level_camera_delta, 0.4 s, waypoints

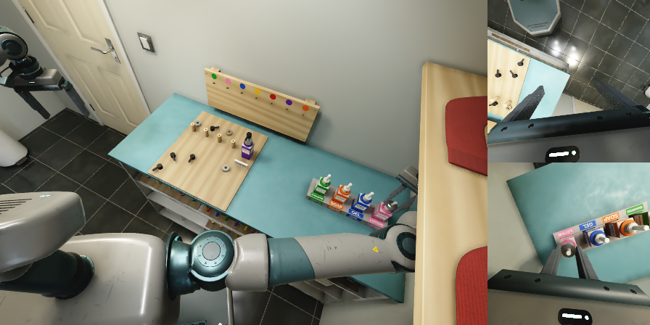R 600 754 336, -9 99 -8, -60 1 80, 35. L -635 587 602, 0 100 0, -99 0 -11, 128. Base. Camera 894, 3 82 57, 100 -4 0

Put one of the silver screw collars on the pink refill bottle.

R498506499509500490494 L499500499500500500500 B500500501
